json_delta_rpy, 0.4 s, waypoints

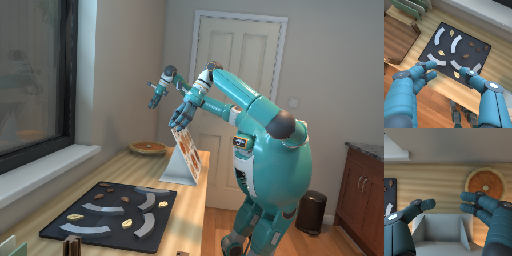R 542 -375 328, 39 -15 -91, -38 -93 0, 42, tips 0 -30 129, 12 29 131, -12 29 131. L 577 242 345, 54 2 -84, 1 -100 -1, 44, tips 0 31 146, 12 -30 146, -12 -30 146. Base. Camera 849 1132 496, -35 -92 -17, -94 34 10

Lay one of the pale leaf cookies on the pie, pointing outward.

{"right": {"position": {"x": 36.0, "y": 138.2, "z": 9.4}, "rotation": {"roll": -5.0, "pitch": -7.5, "yaw": 10.5}, "thumb": {"thumb_x": 0.0, "thumb_y": -0.3, "thumb_z": -0.1}, "index": {"index_x": 0.0, "index_y": 0.5, "index_z": -0.1}, "middle": {"middle_x": 0.0, "middle_y": 0.1, "middle_z": -0.1}}, "left": {"position": {"x": -0.2, "y": 0.1, "z": 0.4}, "thumb": {"thumb_x": 0.0, "thumb_y": 0.3, "thumb_z": 0.1}, "index": {"index_x": 0.0, "index_y": -0.3, "index_z": 0.1}, "middle": {"middle_x": 0.0, "middle_y": -0.3, "middle_z": 0.1}}, "base": {"forward": 0.1, "left": 0.1, "turn_left": 0.0}}
